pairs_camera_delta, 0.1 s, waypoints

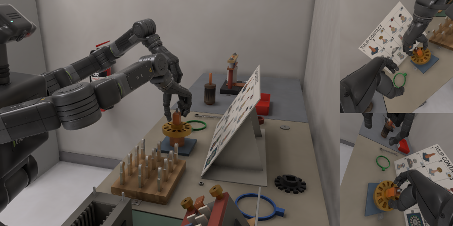R 23 7 1123, 4 94 34, 74 -26 62, 50, tips 15 14 124, 24 79 126, 6 79 125, -10 40 66, -22 39 59. L -12 -119 1236, 1 94 35, -87 -16 47, 50, tips 15 -14 124, 24 -79 125, 6 -79 125, -10 -40 67, -21 -39 60. Base. Camera 1430, -1 -93 -36

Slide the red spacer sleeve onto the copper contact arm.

R: position x=-2 y=-24 z=-11 rotation rx=+0.0 ry=-0.1 rz=+0.0 grip=+1 thumb thumb_x=+0 thumb_y=+0 thumb_z=+0 index index_x=+0 index_y=+0 index_z=+0 middle middle_x=+0 middle_y=+0 middle_z=+0 ring ring_x=+0 ring_y=+0 ring_z=+0 little little_x=+0 little_y=+0 little_z=+1 | L: position x=+0 y=-1 z=+0 rotation rx=+0.0 ry=+0.1 rz=-0.2 grip=-1 thumb thumb_x=+0 thumb_y=-1 thumb_z=+0 index index_x=+0 index_y=+0 index_z=+0 middle middle_x=+0 middle_y=+0 middle_z=+0 ring ring_x=+0 ring_y=+0 ring_z=-1 little little_x=+1 little_y=+0 little_z=+0
